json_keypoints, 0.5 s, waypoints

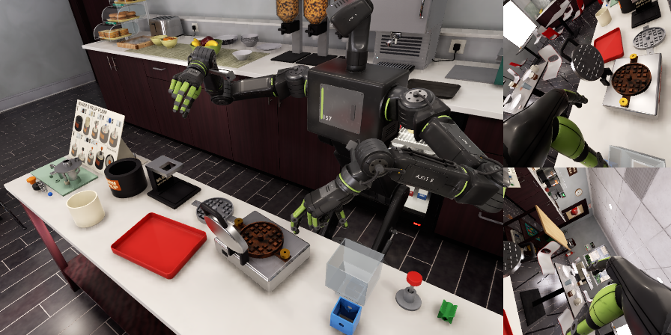R 545 -238 1254, 66 8 -75, 50 70 52, 96, tips 15 -12 123, 24 105 124, 6 106 125, -10 41 66, -21 39 60. L 488 214 1050, -1 2 -100, -71 70 2, 96, tips 15 12 123, 24 -105 124, 6 -106 125, -10 -40 66, -22 -39 60. Base. Camera 991 568 1626, -54 -64 -54, -72 69 -8
{"right": {"points": [466.1, -248.3, 1343.3, 516.3, -278.4, 1223.6, 574.0, -197.8, 1283.7], "thumb": [15.1, -12.3, 123.0], "index": [23.9, 105.4, 124.3], "middle": [5.9, 106.3, 125.3], "ring": [-9.9, 40.5, 66.1], "little": [-21.5, 38.8, 59.8]}, "left": {"points": [488.7, 212.6, 1170.1, 446.5, 255.2, 1051.1, 529.1, 173.7, 1049.2], "thumb": [15.1, 12.3, 123.0], "index": [23.9, -105.4, 124.3], "middle": [5.9, -106.1, 125.3], "ring": [-9.9, -40.1, 66.1], "little": [-21.5, -38.8, 59.7]}, "base": [0.0, 0.0, 0.000]}

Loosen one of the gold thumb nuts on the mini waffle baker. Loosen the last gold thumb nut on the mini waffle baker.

{"right": {"points": [494.2, -219.9, 1200.7, 465.0, -257.3, 1076.2, 545.7, -174.6, 1086.4], "thumb": [14.9, -12.0, 123.1], "index": [23.5, 105.5, 124.3], "middle": [5.4, 106.3, 125.3], "ring": [-9.9, 40.3, 66.6], "little": [-21.2, 38.8, 60.1]}, "left": {"points": [488.2, 212.5, 1170.7, 446.1, 255.1, 1051.6, 528.7, 173.6, 1049.8], "thumb": [15.0, 11.9, 123.1], "index": [23.5, -105.5, 124.3], "middle": [5.5, -106.2, 125.3], "ring": [-10.0, -40.1, 65.9], "little": [-21.2, -38.8, 60.1]}, "base": [0.0, -0.1, 0.000]}
